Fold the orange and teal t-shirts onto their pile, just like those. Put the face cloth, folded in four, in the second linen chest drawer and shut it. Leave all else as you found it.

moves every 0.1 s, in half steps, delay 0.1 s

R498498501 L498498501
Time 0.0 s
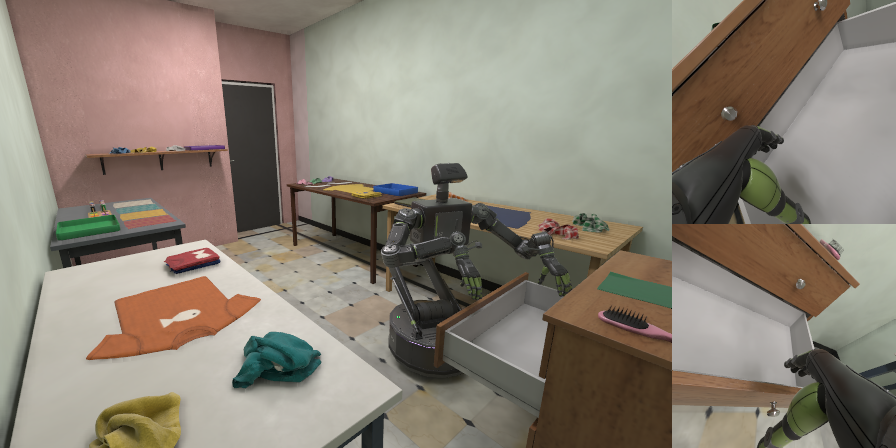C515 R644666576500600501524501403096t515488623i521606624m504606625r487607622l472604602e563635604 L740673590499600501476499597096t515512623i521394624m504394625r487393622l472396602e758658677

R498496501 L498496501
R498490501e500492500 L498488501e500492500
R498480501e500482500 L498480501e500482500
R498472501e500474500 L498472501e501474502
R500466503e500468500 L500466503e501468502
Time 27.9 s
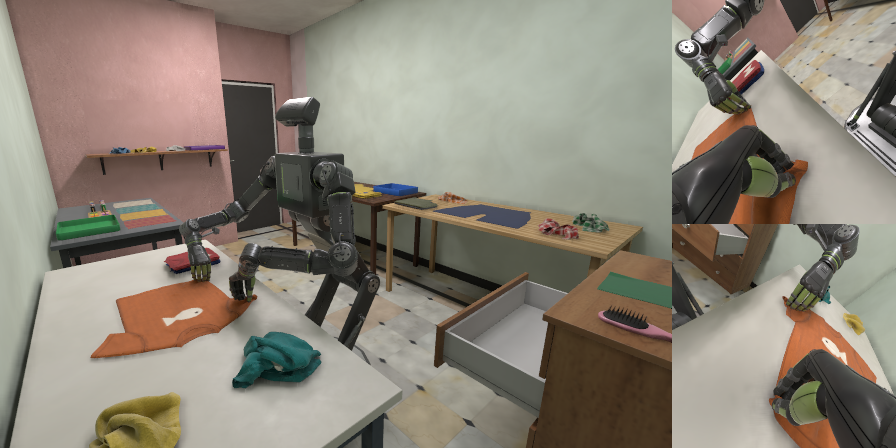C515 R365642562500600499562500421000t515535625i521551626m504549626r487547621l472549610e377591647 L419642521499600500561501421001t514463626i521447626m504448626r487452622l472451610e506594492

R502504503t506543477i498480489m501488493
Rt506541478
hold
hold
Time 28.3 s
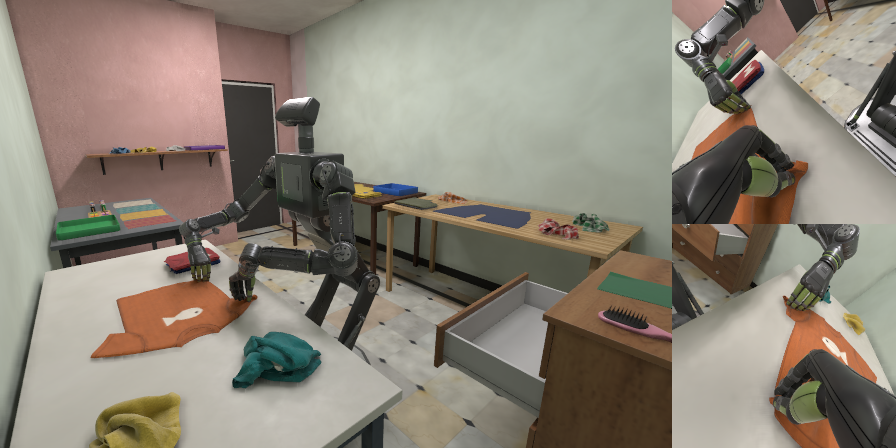C515 R365642562500600499562500421000t515539625i520552626m504549626r487547621l472549610e377591648 L419642520499600500562501421000t514462626i521448626m504447627r487452622l472451610e506594492

hold
Rt505539478i498478489
hold
R502502503 L503500500
R505494504 L502488499
R508486507 L500474497
R508478507i498477489 L499460498
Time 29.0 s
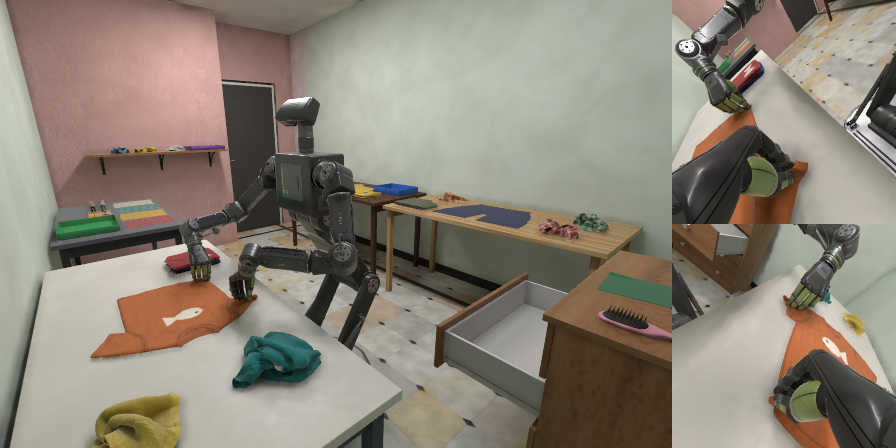C515 R365642562500600500562500421000t516540624i521552626m504549625r487547621l472549610e376591648 L419642520500600500561500421000t514462626i521448626m504447627r487452621l472451610e506594492

R508474507 L499454498
R508470507 L498450497
R508468507t505539478 L498448497
R508468507m501488494 L498446497
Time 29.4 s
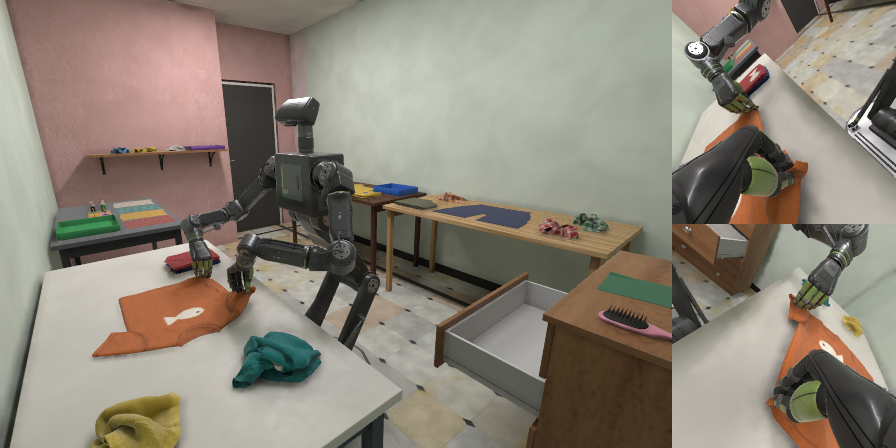C515 R367637563500600500562500421000t516540624i521552626m504549625r487547621l472549610e376590650 L419632520500600500562500421000t514462626i521448626m504447627r487453621l472451610e505592490

R510468507502498499500 L496444495
R510468507 L495442496
R509468506t505540478m501488493 L496444498
R508468507 L499444498
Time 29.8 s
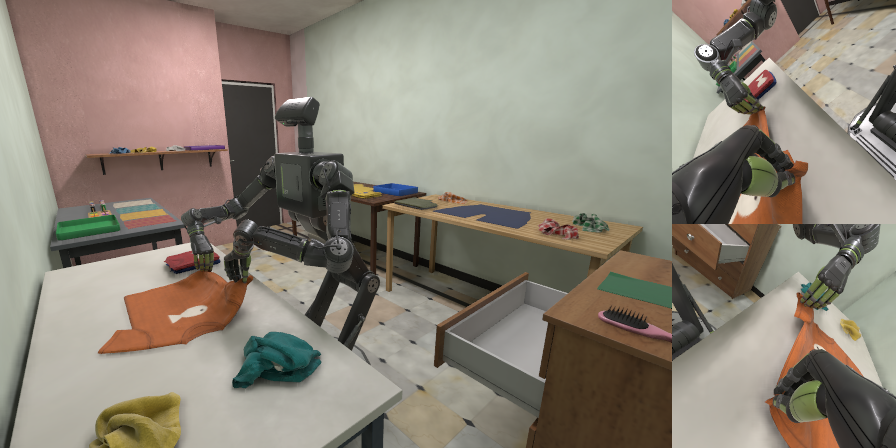C515 R368630565500600500562500422000t515540625i521552626m504548626r487547621l472549610e375588652 L417621518500600500562500421000t514462626i521448626m505447627r487453621l472451610e502588486

R508470507 L498446497499500498500
R509472506 L498450497
R509474506 L496456498
R508476507 L499460498
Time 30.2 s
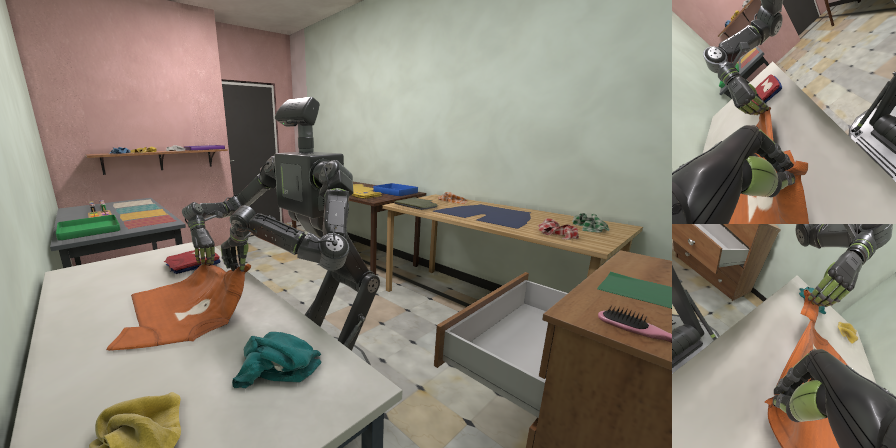C515 R370624566500600500562500422000t516540625i521552626m505549626r487547621l472549610e374586653 L416610518500600500561499421000t514462626i521448626m505447627r487453621l472451610e498584484

R506482505 L499468498
R504490502 L500482500
hold
hold
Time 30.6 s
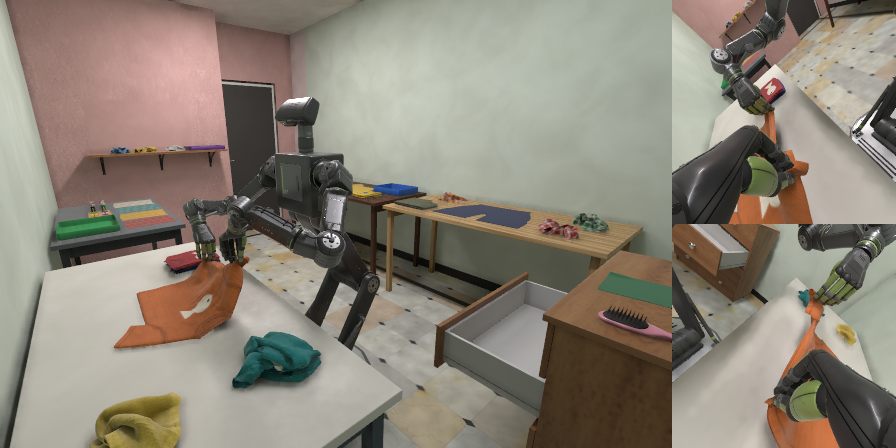C515 R371621567500600500562500422000t516540625i521552626m505549626r487547621l472549610e373585654 L416603517500600500561499421000t514462626i521448626m505447627r487453621l472451610e495582482

hold
hold
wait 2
R504484502 L503484500
R506468505 L506470501
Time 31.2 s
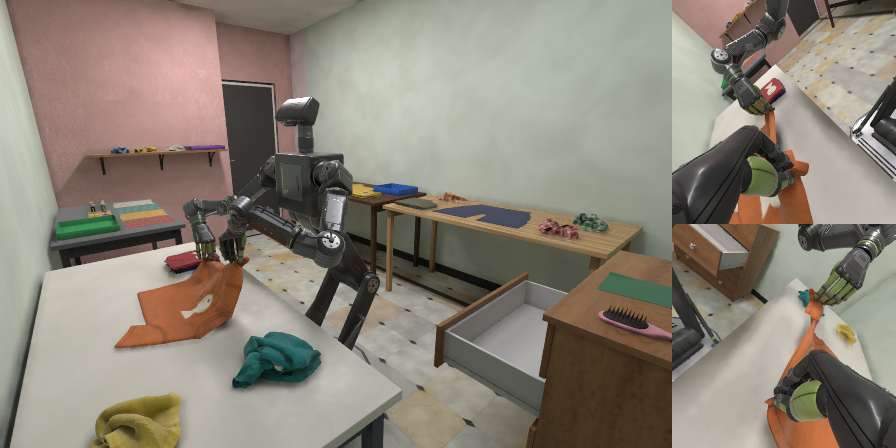C515 R371621567501600500562500422000t516540625i521552626m505549626r487547621l472549610e373585654 L416603517501600500561499421000t514462626i521448626m505447627r487453621l472451610e495582482

R508460507 L507462502
R508460507 L508460504500498500500
R508458507 L506458505
R509456509 L507456502
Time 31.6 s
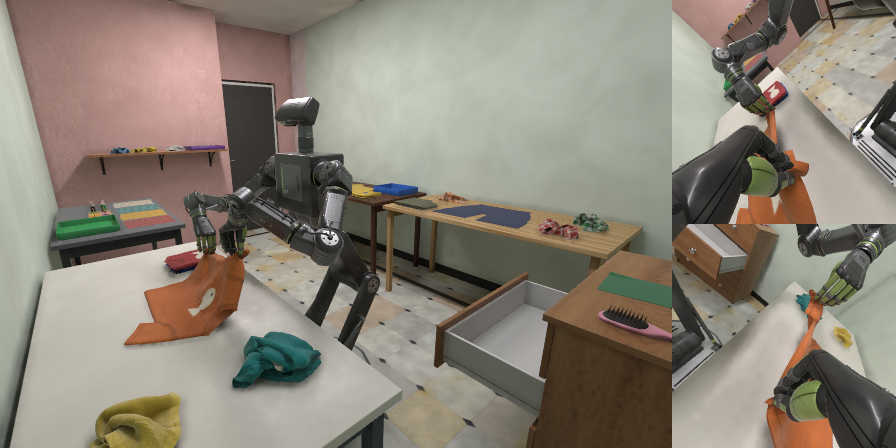C515 R372613568500600500562500422000t516540625i521552626m505549626r487547621l472549610e371583655 L417595518500600500562500422000t514462626i521448626m505447627r487453621l472451610e494580481

R510456507 L507454502
R511454509 L508452504
R511452509 L509452506
R511450509 L509450506
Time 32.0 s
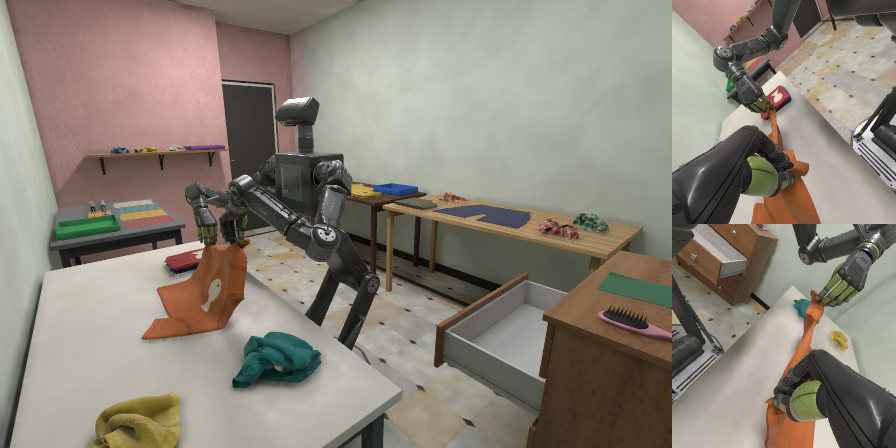C515 R374603569500600500562500422000t516540625i521552626m505549626r487547621l472549610e369580655 L418586518500600500562500422000t514462626i521448626m505447627r487453621l472451610e491576479

R511450509 L509450506
R513448511 L510450507
R513448511 L510448507
R515448511500502500500 L512448506
